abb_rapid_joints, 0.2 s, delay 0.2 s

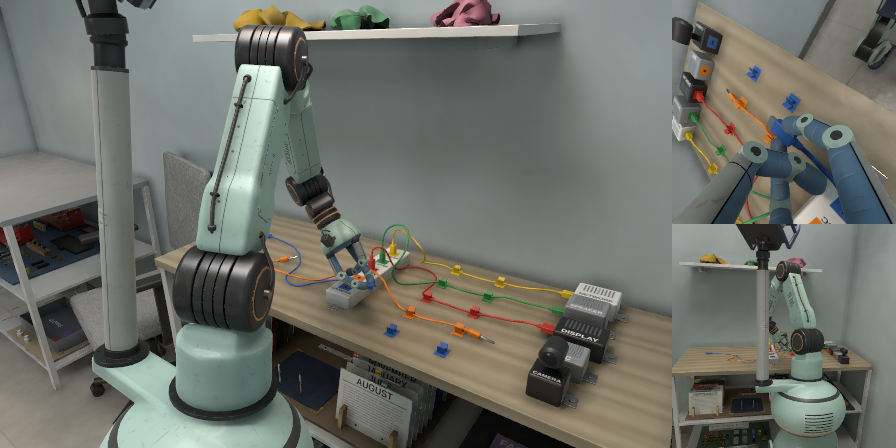R joints -24 20 122 -47 61 -28, 340 2 108, -2 -65 -76, 3 76 -65, 21, tips 0 28 103, 12 -1 145, -15 2 147. Torso joints 228. Base. Camera -431 -518 622, 73 57 -37, 60 -80 -3
MoveAbsJ [-23.9,19.5,122.1,-46.7,60.7,-28.5], vmax, fine, tool0;
g_MoveTo 21.0;
Set_thumb [0.0,28.2,102.9];
Set_index [12.4,-1.0,145.2];
Set_middle [-14.7,1.9,146.7];
Set_torso [228.3];
Set_base [0.0,0.0,0.0];

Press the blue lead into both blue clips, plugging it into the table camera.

MoveAbsJ [-21.1,22.1,123.8,-50.3,56.6,-26.0], vmax, fine, tool0;
g_MoveTo 6.0;
Set_index [-4.7,-0.9,136.9];
Set_middle [3.0,-1.2,138.0];
